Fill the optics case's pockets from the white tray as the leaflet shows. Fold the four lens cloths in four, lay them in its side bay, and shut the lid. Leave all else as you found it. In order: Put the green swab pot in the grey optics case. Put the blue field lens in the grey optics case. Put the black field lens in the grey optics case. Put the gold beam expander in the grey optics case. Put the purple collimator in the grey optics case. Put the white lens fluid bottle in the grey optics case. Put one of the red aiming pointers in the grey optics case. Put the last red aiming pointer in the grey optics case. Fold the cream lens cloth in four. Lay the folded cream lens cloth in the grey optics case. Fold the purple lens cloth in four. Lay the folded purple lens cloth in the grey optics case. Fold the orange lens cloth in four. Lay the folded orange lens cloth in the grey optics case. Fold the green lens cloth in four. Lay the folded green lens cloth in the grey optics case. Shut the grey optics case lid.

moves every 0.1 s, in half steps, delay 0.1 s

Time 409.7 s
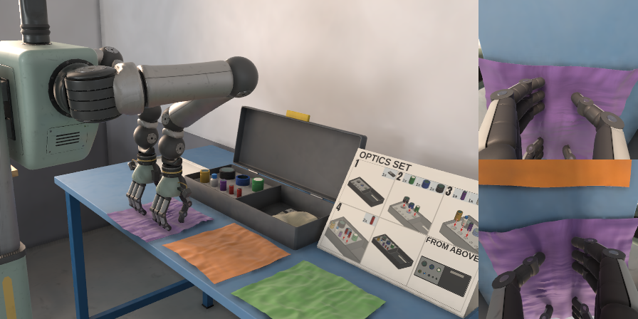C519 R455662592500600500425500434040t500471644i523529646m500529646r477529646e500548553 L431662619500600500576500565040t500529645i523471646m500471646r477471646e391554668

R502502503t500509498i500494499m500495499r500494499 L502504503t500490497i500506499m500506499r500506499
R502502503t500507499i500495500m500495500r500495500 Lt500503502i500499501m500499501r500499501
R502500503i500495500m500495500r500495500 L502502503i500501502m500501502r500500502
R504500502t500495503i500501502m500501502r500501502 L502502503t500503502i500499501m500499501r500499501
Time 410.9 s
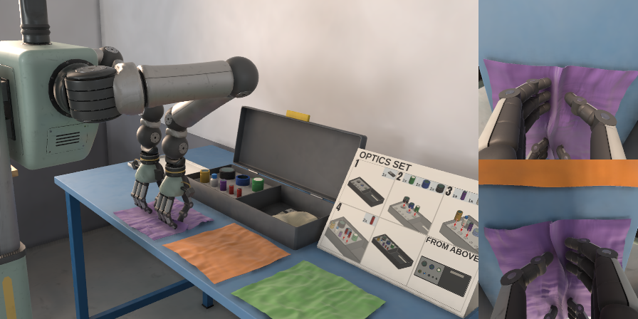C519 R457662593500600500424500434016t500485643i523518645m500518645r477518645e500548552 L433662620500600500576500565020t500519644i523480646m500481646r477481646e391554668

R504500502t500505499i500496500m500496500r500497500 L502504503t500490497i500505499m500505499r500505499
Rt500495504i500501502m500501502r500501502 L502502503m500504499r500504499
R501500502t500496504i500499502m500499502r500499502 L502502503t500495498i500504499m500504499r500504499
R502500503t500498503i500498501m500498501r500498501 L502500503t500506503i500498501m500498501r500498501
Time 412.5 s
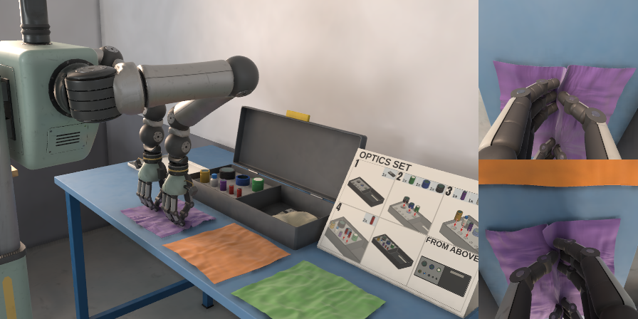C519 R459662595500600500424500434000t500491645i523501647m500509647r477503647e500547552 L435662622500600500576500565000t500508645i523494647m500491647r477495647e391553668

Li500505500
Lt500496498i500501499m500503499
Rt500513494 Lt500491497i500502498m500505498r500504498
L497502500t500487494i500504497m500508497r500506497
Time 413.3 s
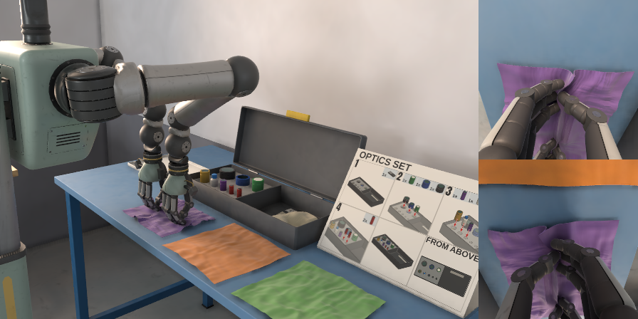C519 R459662595500600500424500434000t500493645i523498644m500510647r477501646e500547552 L435662622500600500576500565000t500508645i523500645m500491647r477498646e391553668

hold
R498500497 L497500500
R498498497 L497498500
R499496498 L497496500
R499494498 L497494500
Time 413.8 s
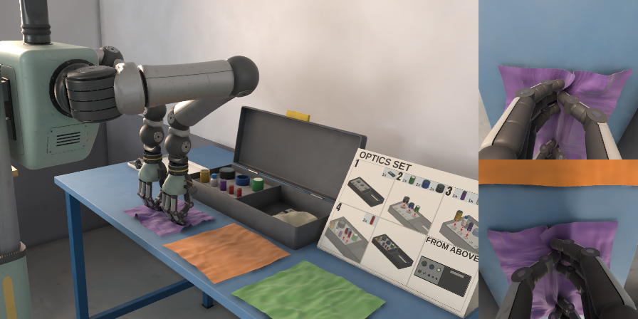C519 R459662595500600500424500434000t500494645i523498644m500510648r477501645e500547552 L435662622500600500576500565000t500508644i523501644m500491647r477499646e391553668

R499492498 L497494500t500489495
R499492498 L497492500
hold
L499498498
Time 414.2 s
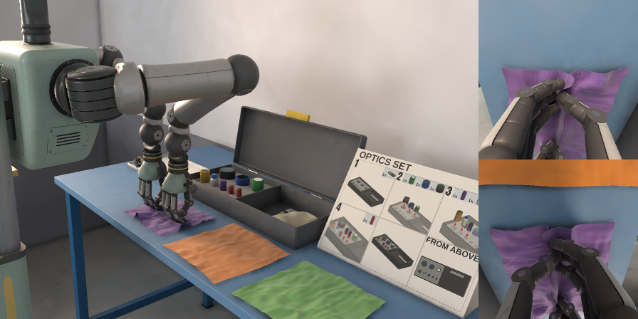C519 R458660595500600500424500434000t500494645i523498644m500510648r477501645e500546552 L435660622500600500576500565000t500508644i523501644m500491647r477499646e390552668

Lm500508497
hold
R499498496 L497498500
R500490497 L497490500
R500480500 L500480500
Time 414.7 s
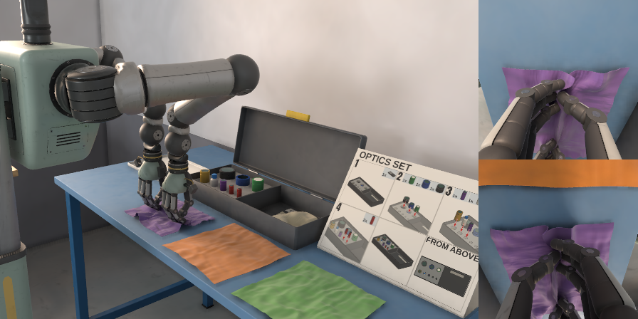C519 R459660595500600500424500434000t500494645i523498644m500510648r477501645e500546552 L435660622500600500576500565000t500507644i523501644m500491647r477499646e390552668

R500470500 L500470500
R500464500 L498464501e497474500
R500462500 L500462503e496470501
R503462500 L502462503
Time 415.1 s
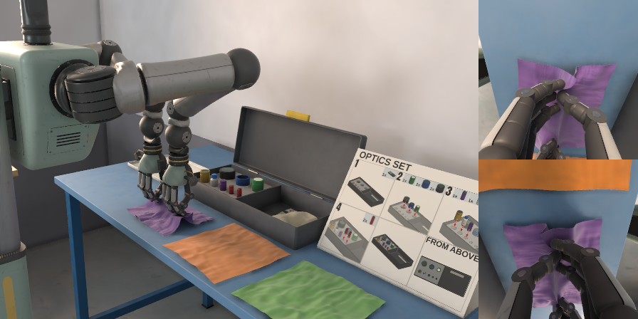C519 R459653595500600500424500435000t500494645i523498644m500510648r477501645e501541550 L435653623500600500576500565000t500507644i523501644m500491647r477499646e389547668

R505462504 L505464504
R508464507 L508464507
R512466509 L510464510
R512466509 L511466511
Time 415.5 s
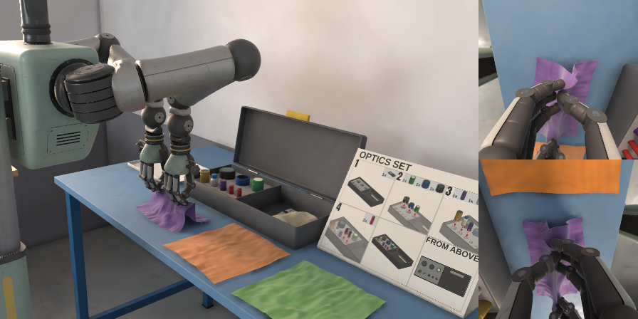C519 R461645597500600500424500435000t500494645i523498644m500510648r477501645e501536548 L437645624500600500576500565000t500507644i523501644m500491647r477499646e388542669

R513466510 L511468511
R514470512 L513468513
R515474513e498478494 L514472515
R517478515 L517478515
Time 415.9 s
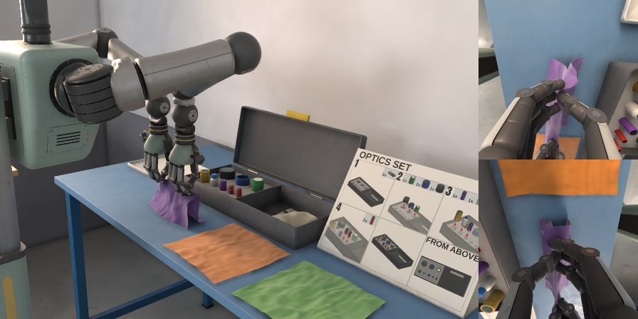C519 R464639599500600500424500435000t500494645i523498644m500510648r477501645e501533547 L440639627500600500576500565000t500507644i523501644m500491647r477499646e387539669

R518484514 L517484515
R519488515 L518488517
R518492514 L517492515
R514494512 L513494513
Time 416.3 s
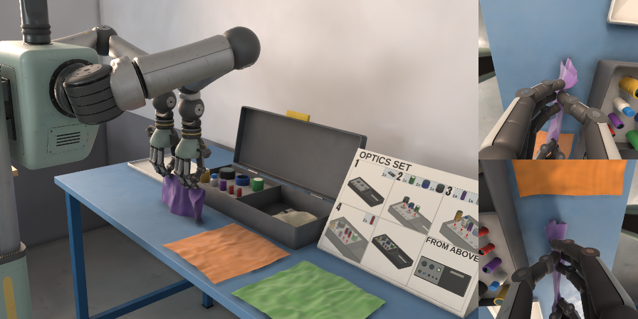C519 R468636603500600500424500435000t500494645i523498644m500510648r477501645e500530546 L445635630500600500576500565000t500507644i523501644m500491647r477499646e388536668

R504500502 L504500505
R494506495 L492508496
R483514485 L482514486
R477518480502500499500 L477518480e500508503
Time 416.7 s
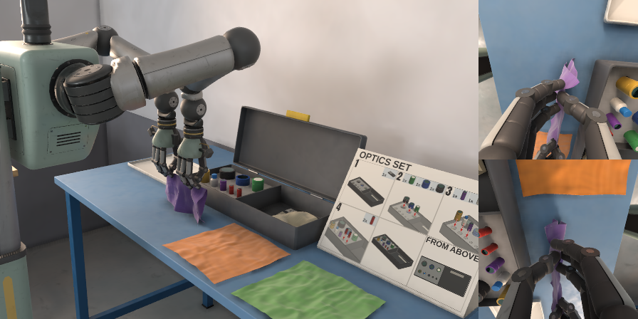C519 R468637603500600500424500435000t500494645i523498644m500510648r477501645e500531547 L444637630500600500576500565000t500507644i523501644m500491647r477499646e388537668

R474520477503500498500 L474520480502500496500e500508500
R474520477505502496500 L474520477504500495500
R474522477504502495500 L473522478505500496500
R474522477504500495500 L474520480503500498500
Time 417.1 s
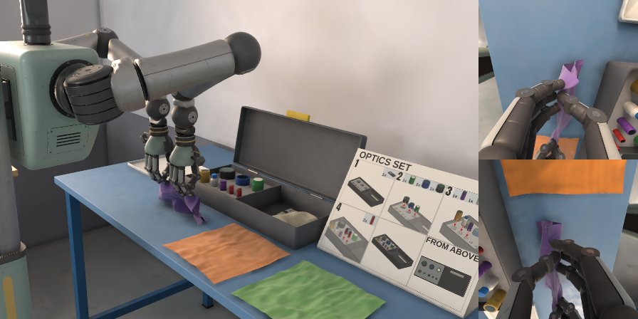C519 R463642599503600502424504435000t500494645i523498644m500510648r477501645e500534548 L439642626503600503576496565000t500507644i523501644m500491647r477499646e388539668

R476522478505498496500 L474520480504500495500
R476520478505500496500 L476522478504500495500
R476522478504500495500 L476522478504500495500
R477522477505500494500e493512518 L476522478505500494500
